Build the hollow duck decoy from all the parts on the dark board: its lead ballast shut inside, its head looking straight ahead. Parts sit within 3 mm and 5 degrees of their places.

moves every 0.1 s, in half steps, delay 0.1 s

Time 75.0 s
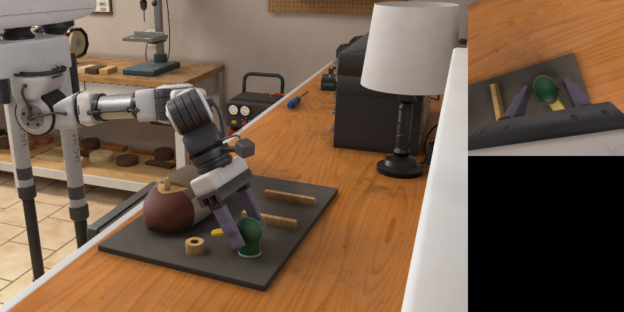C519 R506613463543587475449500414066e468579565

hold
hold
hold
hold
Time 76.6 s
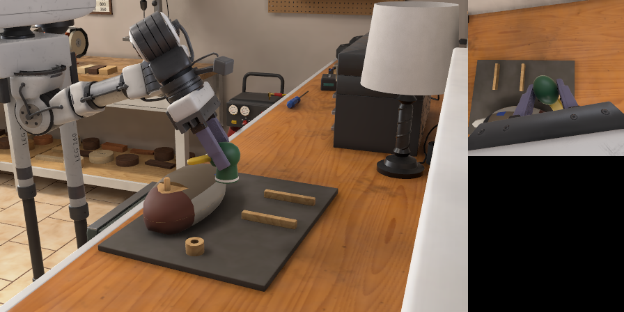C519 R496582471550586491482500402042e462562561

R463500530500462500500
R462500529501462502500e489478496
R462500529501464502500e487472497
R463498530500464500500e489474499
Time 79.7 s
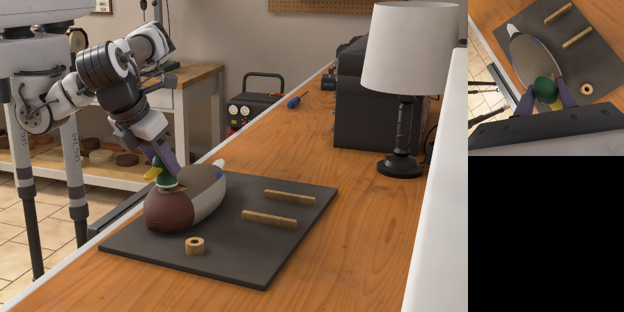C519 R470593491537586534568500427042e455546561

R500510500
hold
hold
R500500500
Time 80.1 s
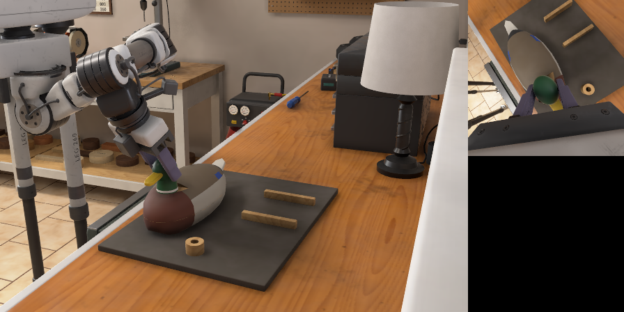C519 R470595491537586534568500427042e455547561

hold
R500500500500500500520
hold
hold
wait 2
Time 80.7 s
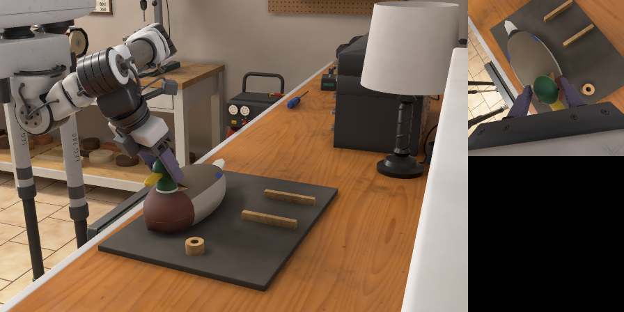C519 R470595491537586534568500427063e455547561

hold
R496480498500500500540
R492462494500502500540
R486454493502508499534
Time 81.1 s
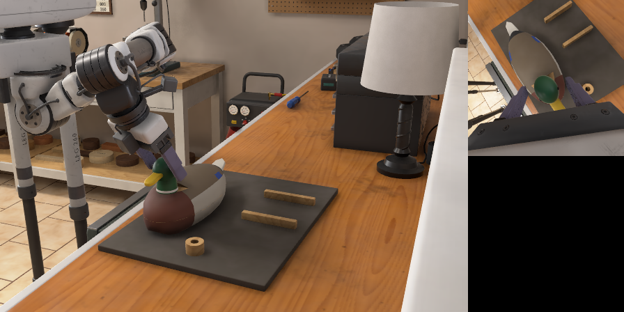C519 R469593491537586534568500427083e455547561

R483458496502516496500
R480466498503526495500
R480474501503532495500
R479480499505534493500
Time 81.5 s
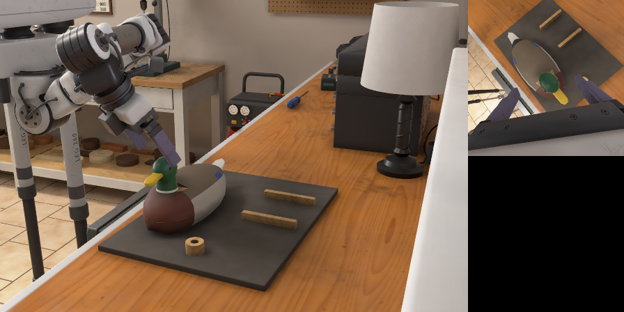C519 R465584490544585530556499417110e452542561

R479480499504534492500e500490516
R479480499502534493500e504496517
R479482499502534493500e505498519
R477480498504536492500e504498517
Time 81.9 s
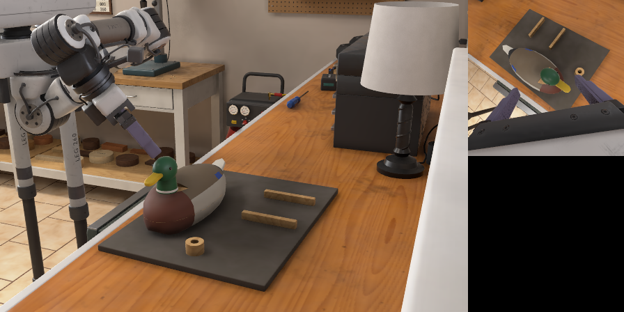C519 R461580489555582519534499406110e452539565

R477480498504534492500e504496517
R479482497502532493500e505498519
R480484498501530494500e504498520
R486488499501522494500e503498516
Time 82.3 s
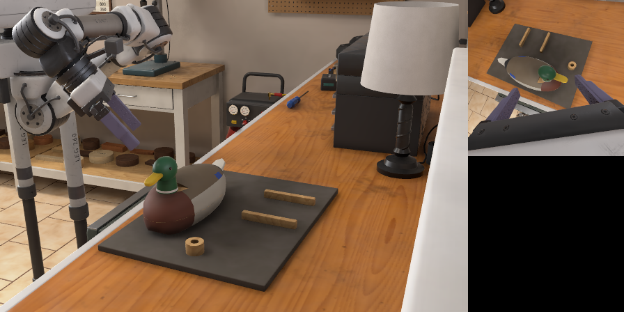C519 R456576489562578505509500400110e453539568

R490490498499514496500
R494496499499508498500
hold
hold
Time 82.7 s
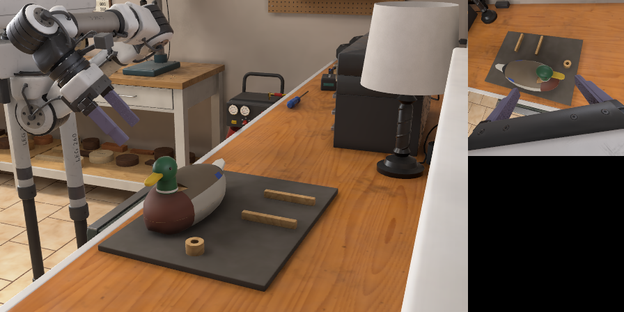C519 R454575489565576499499499400110e453538571

hold
hold
hold
hold
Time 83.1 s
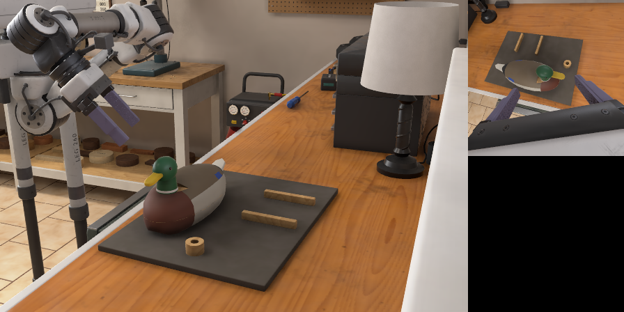C519 R454575489564576499499499400110e453538571

hold
hold
hold
hold
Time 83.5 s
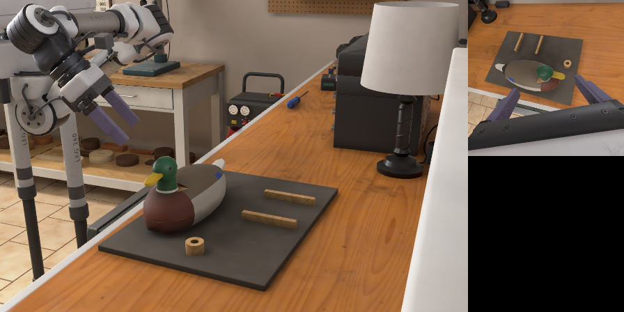C519 R454575489564577499499499400110e453538571

done
